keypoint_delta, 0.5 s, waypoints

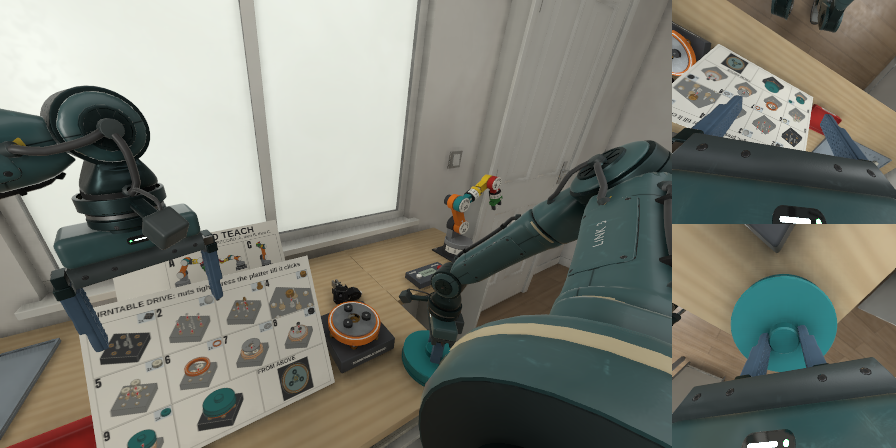R 242 528 431, 0 100 1, 24 -1 97, 39. L -210 218 234, 0 100 0, -74 0 -68, 110. Base. Camera 573, 0 40 91, 100 0 0

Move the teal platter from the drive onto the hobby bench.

R500499500502501507498501491 L500500499
